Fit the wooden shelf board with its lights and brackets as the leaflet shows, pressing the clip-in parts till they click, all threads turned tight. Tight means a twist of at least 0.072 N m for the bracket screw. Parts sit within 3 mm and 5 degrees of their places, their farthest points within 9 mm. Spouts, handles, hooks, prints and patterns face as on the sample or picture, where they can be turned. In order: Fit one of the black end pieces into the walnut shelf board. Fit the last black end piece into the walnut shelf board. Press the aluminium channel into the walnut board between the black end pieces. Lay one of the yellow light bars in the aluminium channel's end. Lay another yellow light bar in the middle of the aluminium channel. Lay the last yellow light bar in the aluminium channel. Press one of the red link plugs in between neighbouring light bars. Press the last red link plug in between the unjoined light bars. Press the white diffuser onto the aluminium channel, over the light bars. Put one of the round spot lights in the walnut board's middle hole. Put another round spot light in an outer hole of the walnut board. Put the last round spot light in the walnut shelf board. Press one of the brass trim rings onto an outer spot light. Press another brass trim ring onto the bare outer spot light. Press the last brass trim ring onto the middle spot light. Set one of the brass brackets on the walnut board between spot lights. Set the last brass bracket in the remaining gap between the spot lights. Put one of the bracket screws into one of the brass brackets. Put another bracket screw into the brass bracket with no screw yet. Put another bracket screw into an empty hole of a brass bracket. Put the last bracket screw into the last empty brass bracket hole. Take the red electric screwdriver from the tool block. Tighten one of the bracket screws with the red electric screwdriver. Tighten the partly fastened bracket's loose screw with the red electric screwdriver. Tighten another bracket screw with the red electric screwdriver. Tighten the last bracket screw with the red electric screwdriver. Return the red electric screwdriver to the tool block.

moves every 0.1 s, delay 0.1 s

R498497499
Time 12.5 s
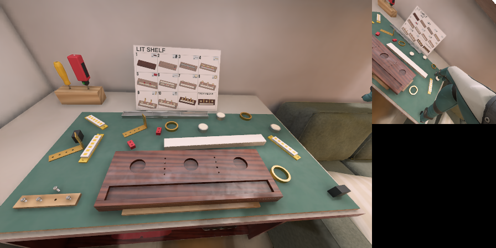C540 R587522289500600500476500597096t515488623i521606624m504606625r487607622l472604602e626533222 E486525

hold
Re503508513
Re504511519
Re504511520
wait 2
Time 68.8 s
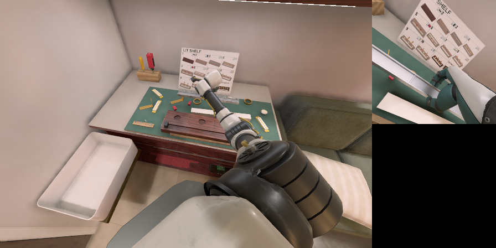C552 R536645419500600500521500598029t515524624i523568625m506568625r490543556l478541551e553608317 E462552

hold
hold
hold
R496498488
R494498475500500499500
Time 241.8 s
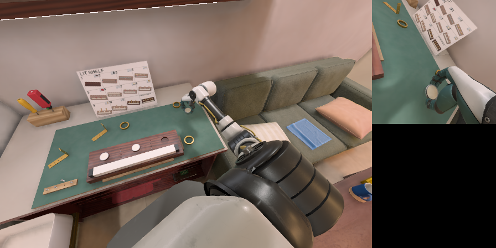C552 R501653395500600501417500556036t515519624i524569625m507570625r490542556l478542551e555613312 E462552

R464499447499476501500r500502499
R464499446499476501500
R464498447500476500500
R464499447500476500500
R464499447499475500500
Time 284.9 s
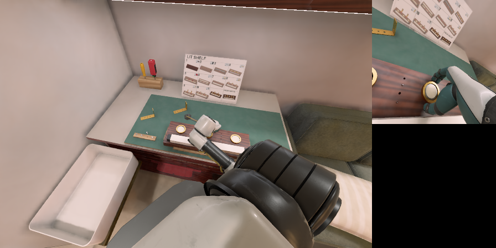C552 R532660359500600498553501584064t515507625i524586626m506586626r490539563l479539558e565625274 E462552

R499489499501500500500
R499491499502500500500t500510499i500489499m500489499
Rt500503499
Rt500503500m500498500
Rt500503500i500499500
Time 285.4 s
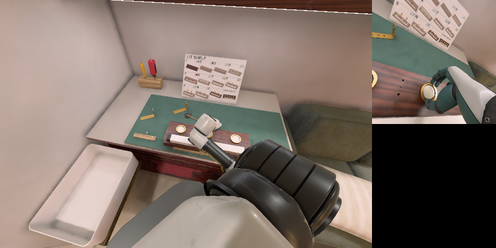C552 R532657359500600500553500584040t515518624i524573625m506573625r490540566l478539560e566625275 E462552

Rt500501500
R499500500t500505499i500497500m500497499r500501499l501500499
R499502499t500502500i499500500m500498500r500501500
R499504499t500506499i500498500m500497499r500500499l500500498
R499506499499500500500t500499500i500501500m500502500r500500501l500500501
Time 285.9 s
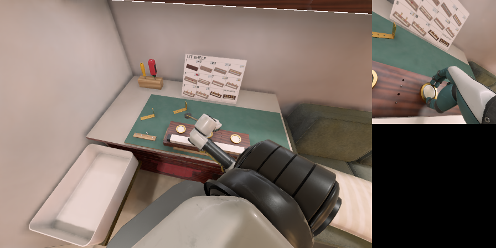C552 R532658359500600500553500585033t515523624i523571625m506570625r490541565l479539559e566625274 E462552

R499508498498500500500l500500501
R499512497t500497501
R499516496497500500500i500501501
R499518496496500500500t500496501m501501501
Rt500495501
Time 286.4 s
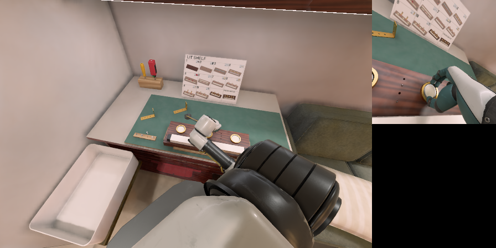C552 R531659360500600500553500585032t515525623i523572625m506572625r490540566l479539560e566625275 E462552

Rt500494501m501501501
Rt500493501i501501501
Rt500493502
R500517496t500493502m500502502
R500512497497500500500t500492502
R500506499499500500500t500488502i501505502m500506502
R499500499t500487501i501506501m500507501
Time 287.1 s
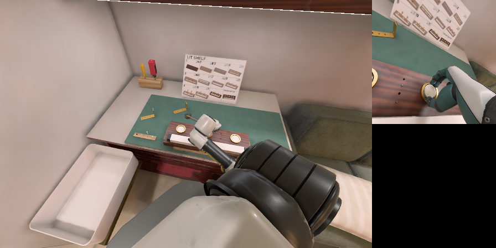C552 R532659360499600500553501585032t515524624i524571625m507571625r490540566l479539560e566625276 E462552

R499493499500500499500t500486501i501508501m500508501
R499482500t500496500i501508501m500507501
R499471500t500512499i500493500m500494500
R499466500t500516499i499485499m500487499
R499468499500500500500t500515499i499490499m500486499
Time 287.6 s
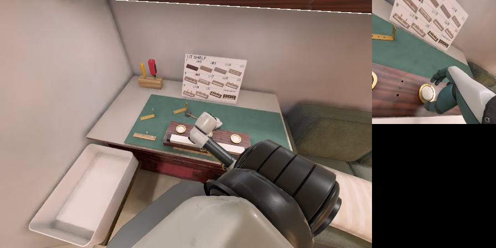C552 R532653359500600500553500585047t515515625i525576627m507577626r490540566l479539560e568624276 E462552

R498478499t500505499i499492499m500494499
Rt500503500m500495500
R498497500t500503500i500497500
Rm500498500
Ri500498499m500498499r500500499
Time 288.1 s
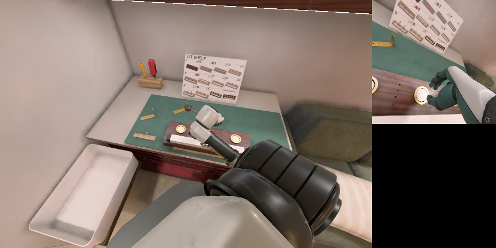C552 R532645359500600500553500585018t515529624i523562625m507563625r490540566l479539560e570622281 E462552

Rt500506498i500496499m500497499r500500498l500500498
Rt500501500i500501500m500501500r500499500l500499500
Ri500502501m500501501r500500501
Rr500500501l500500501
hold
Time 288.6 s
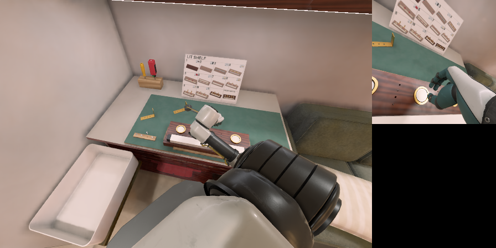C552 R532645359500600500553500585015t515532624i523562626m507562626r490540566l478539560e570622281 E462552

hold
B501500501
B507497507
B518492518
R498501503 B530488530
B538485538
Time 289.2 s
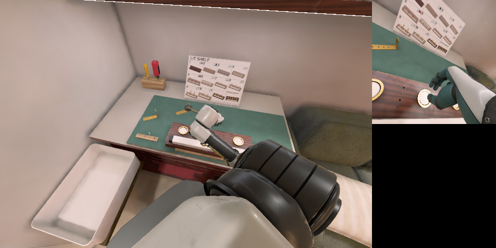C551 R531644361500600500553500585015t515532624i523562626m507562626r490540566l478539560e569622284 E462552

B541483541
B539484539
B531487532
R499496494 B519492520
hold
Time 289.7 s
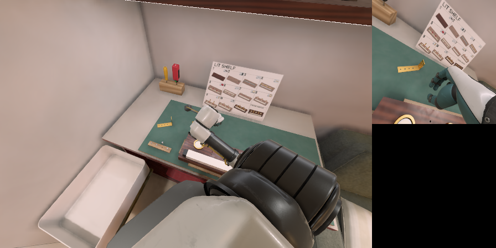C552 R532646357500600499553501585015t515532624i523562626m507562626r490540566l478539560e570622278 E462552

hold
hold
hold
hold
hold
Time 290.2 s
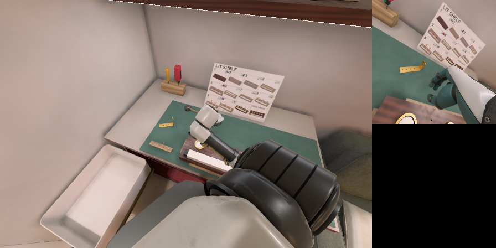C552 R531645359500600500553500585015t515532624i523562626m507562626r490540566l478539560e570622282 E462552

hold
hold
hold
R490498507500504500500
R479499517500508500500
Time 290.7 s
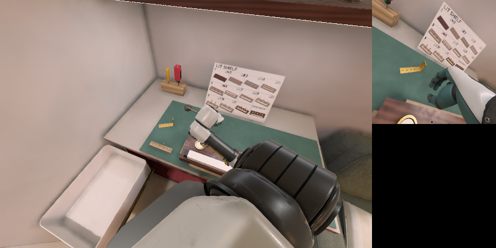C552 R531645360500600500554500584015t515532624i523562626m507562626r490540566l478539560e567623282 E462552

R465500528500513500500
R456500534500516499500
R451499537500517499500
R450499537501518500500
R450499534501520500500
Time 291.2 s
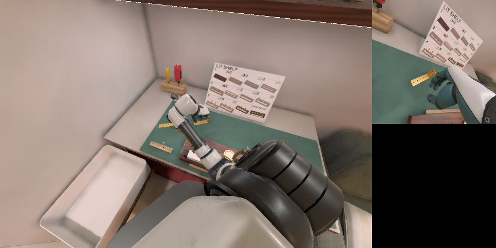C552 R514645373500600499572500570015t515532624i523562626m507562626r490540566l478539560e536629290 E462552

R449499528501523500500
R447498519500526500500
R447499510500528500500
R451502503501527500500
R460506499501523500500
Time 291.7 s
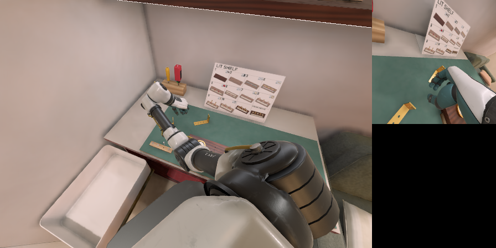C552 R487646384500600500595500531015t515532624i523562626m507562626r490540566l478539560e499613306 E462552

R474510498500515500500
R488512498500508500500
R497509498
R499503498500501501500
hold
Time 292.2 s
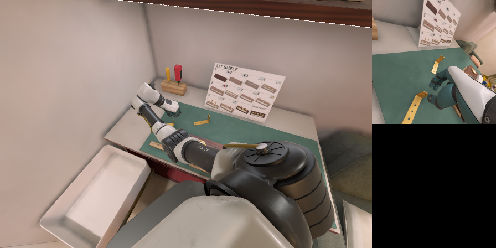C552 R480650384501600500599499517015t515532624i523562626m507562626r490540566l478539560e493607308 E462552

hold
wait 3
R502498499
hold
R501498498
hold
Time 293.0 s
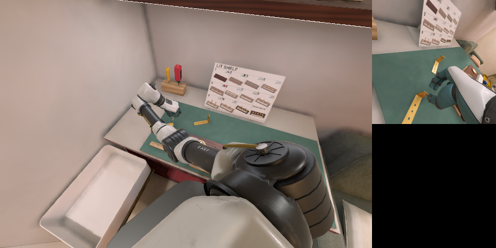C552 R480650384500600500599500517015t515532624i523562626m507562626r490540566l478539560e493607309 E462552

hold
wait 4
R500504499
R499510499
R499517499
R499519499
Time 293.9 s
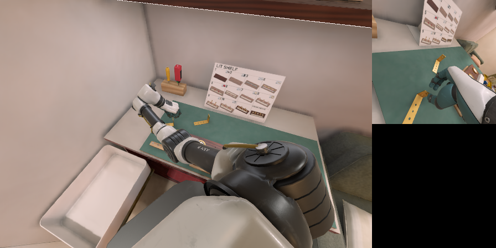C552 R480653384500600500599500517015t515532624i523562626m507562626r490540566l478539560e493607309 E462552

R499519499
R500516499501500500500t500505500i500494500m500494500
R500510499
R500506499t500505500i500494500m500494500
Rt500504500i500494500m500494500
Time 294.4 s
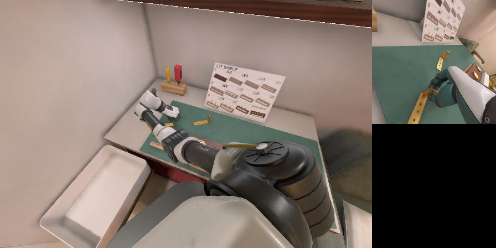C552 R480661384500600500599500517006t515536624i524557626m507557626r490540566l478539560e493607309 E462552

Rt500504500i500494500m500494500
Rt500504500m500496499
Rt500505498i499496498m499497498
Rt501515494i498494497m499494496r500500497l501500498
R500499499t503522490i497490495m499490494
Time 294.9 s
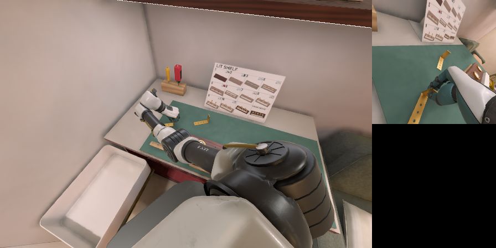C552 R480662384500600500599500517000t515538625i524552626m506552626r490540566l478539560e493607309 E462552

Rt503523490r500500497l501500497
Ri498489495m499489494r500500497l501500497
Rr500500497
R500498498r500500497l500500498
Rr500500497l500500498
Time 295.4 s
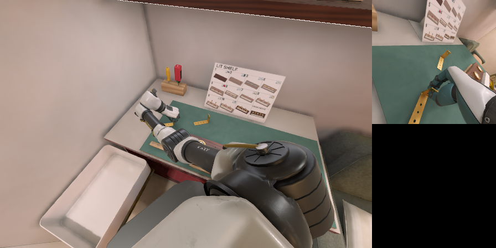C552 R480662384500600500599500517000t515539624i524551625m508552625r490540561l479539555e493606309 E462552

R500496498
R500493498r500501497l500501498
R500487499
R500480499
R500474499r499501499l500501499
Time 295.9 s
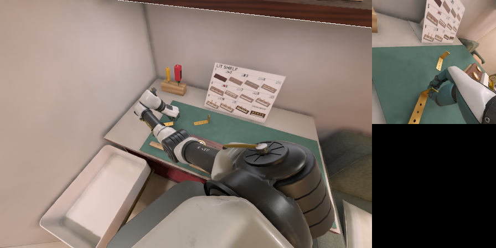C552 R480658384500600500599500517000t516539624i525551625m508552625r491541557l479540552e493607308 E462552

R500472498
R500477498
R500486498t503522491r500502499l500501499
hold
hold
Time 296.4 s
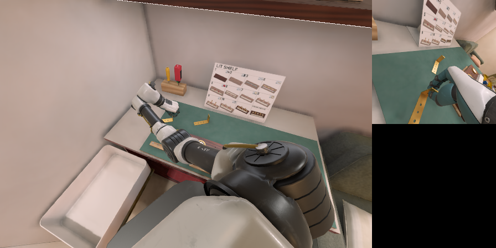C552 R480650384500600500599500517000t516539624i525551625m508552625r490543556l478542551e493607308 E462552

hold
B500500495
B500500481
R500498499 B500499463
B500499450
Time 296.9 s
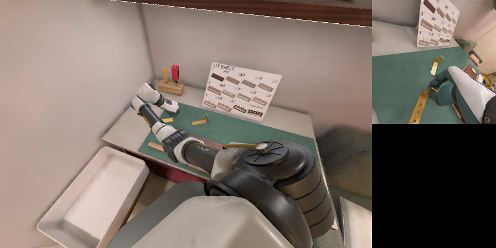C552 R480650384500600501599500517000t516539624i525551625m508552625r490543556l478542551e493607308 E462552

B501499448
B501499456
B500499473
hold
hold
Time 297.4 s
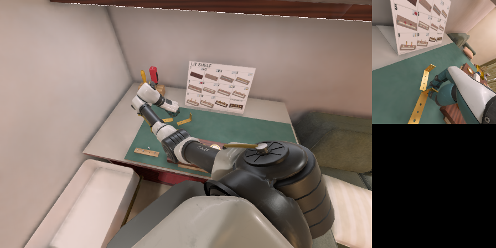C552 R480650384500600500599500517000t516539624i525551625m508552625r490543556l478542551e493607308 E462552

Rt504523490i497491496
hold
hold
hold
R504489495500497500500
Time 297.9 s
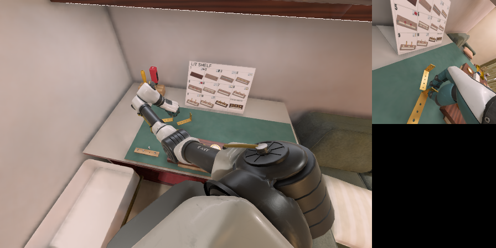C552 R480650384500600500599500517000t516539624i525552625m508552625r490543556l478542551e493607308 E462552

R509481491499492500500
R519481483499484501500
R529488477498477501500
R535495471498473501500
R537497471498472500500
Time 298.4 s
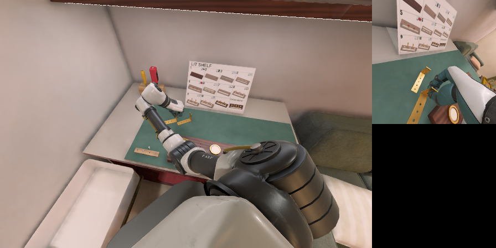C552 R490645376499600498590502543000t517539624i525552625m508552625r490543556l478542551e503619298 E462552

R537498471498471501500
R536498471498471501500
R536498471498471502500
R535498471498471502500
R536498471498471502500
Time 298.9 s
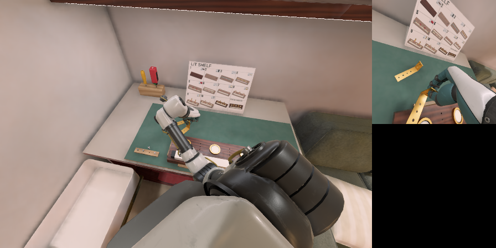C552 R506645364498600495564505577000t517539624i525552625m508552625r490543556l478542551e522629285 E462552

R535498472498471502500
R533501474499473502500
R528504477499477502500
R518509483498484502500
R508512490
